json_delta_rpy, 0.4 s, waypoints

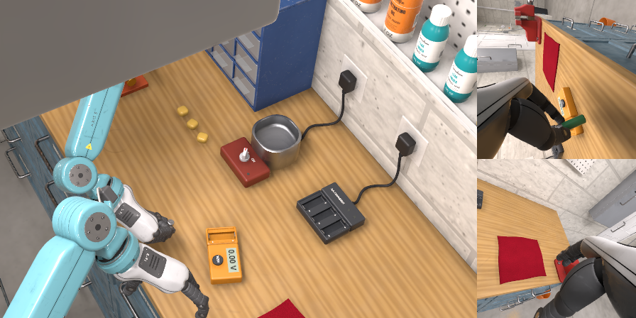R 551 -35 276, 0 0 -100, 100 0 0, 96, tips 15 -12 123, 21 106 124, 4 106 125. L 478 212 78, 44 54 -72, -77 64 0, 2, tips 15 -33 124, 16 -56 126, 6 -45 63. Camera 739 -587 1391, -10 60 -79, 97 23 5

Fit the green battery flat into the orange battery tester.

{"right": {"position": {"x": 0.1, "y": 0.1, "z": 0.6}}, "left": {"position": {"x": 53.3, "y": 22.2, "z": 5.7}, "rotation": {"roll": -17.9, "pitch": 14.5, "yaw": -14.4}, "grip": 0.00, "thumb": {"thumb_x": 1.0, "thumb_y": -10.5, "thumb_z": -2.9}, "index": {"index_x": 1.2, "index_y": 10.0, "index_z": -3.4}, "middle": {"middle_x": 0.0, "middle_y": -0.1, "middle_z": -0.5}}}
